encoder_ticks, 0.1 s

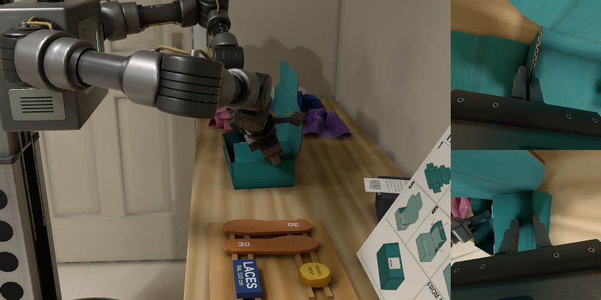R joints 87 36 -102 104 -35 -7 -38, 578 -85 89, 30 60 -74, 28 -80 -53, 24. L joints 99 17 -124 107 -57 -27 -1, 565 157 24, 44 2 -90, 4 -100 0, 2. Torso joints 690. Base. Camera 423 -1281 538, 3 94 -34, 100 -3 -1
3041,2462,885,3236,1654,1968,1615,24,3170,2243,633,3265,1400,1744,2042,2,690,0,0,2048

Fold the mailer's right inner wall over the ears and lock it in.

3042,2450,879,3234,1641,1955,1619,18,3163,2243,627,3265,1405,1725,2041,0,690,0,0,2048
